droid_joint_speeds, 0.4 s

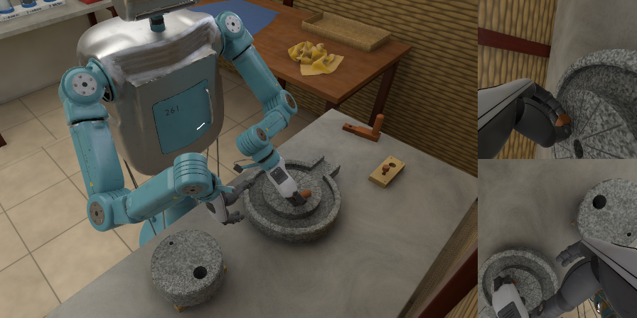R joints 48 20 -23 106 65 -113 140, 477 -82 199, 0 90 -43, 0 -43 -90, 88, tips 15 -4 125, 21 99 126, 4 99 125. L joints 48 14 -62 105 -4 -100 28, 511 96 88, 17 51 -84, -95 32 0, 17, tips 16 -30 123, 21 -62 125, 4 -61 125. Torso joints 292. Base. Camera 866 -470 863, -52 50 -69, 70 71 -1

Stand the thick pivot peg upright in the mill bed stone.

[0.00, 0.00, 0.00, 0.00, 0.00, 0.00, 0.00, 0.08, 0.000, 0.000, 0.000, 0.000, 0.000, 0.000, 0.000, 0.000, 0.000, 0.08, -0.02, 0.08, 0.12, 0.08, -0.17, -0.09, 0.98, -0.002, 0.007, 0.005, -0.002, -0.004, 0.002, 0.000, -0.002, 0.002, 0.000, 0.000, 0.000, 0.000]
